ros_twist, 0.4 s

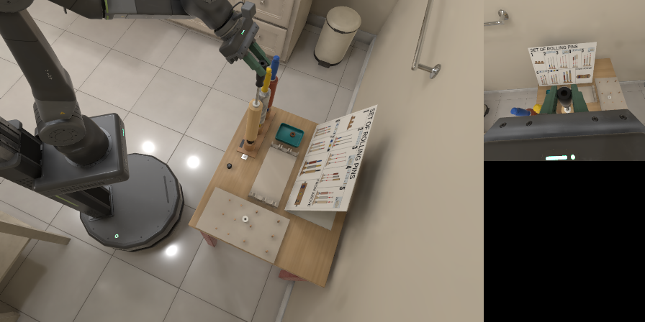R 655 -58 503, 60 -44 -67, -60 -80 0, 24. Base. Camera 454 -541 1092, 13 36 -92, 97 -24 4

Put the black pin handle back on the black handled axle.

twist: {linear: {x: 0.000, y: 0.000, z: -0.104}, angular: {x: 0.00, y: 0.00, z: 0.00}}
gripper: {position: 0.001}
cmd_vel: {linear: {x: 0.000, y: 0.000}, angular: {z: 0.000}}
